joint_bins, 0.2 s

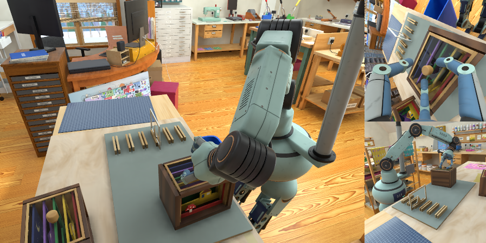R joints -43 38 75 145 -100 144, 420 223 1085, -3 -74 -68, 4 67 -74, 55, tips 0 -37 147, 31 16 146, -31 16 146. Torso joints 289. Base. Camera 635 644 1501, -32 -80 -52, -93 36 2

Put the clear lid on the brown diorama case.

128 128 127 128 127 127 104 128 128 128 127 129 128 128 129 128 128 128 128 128
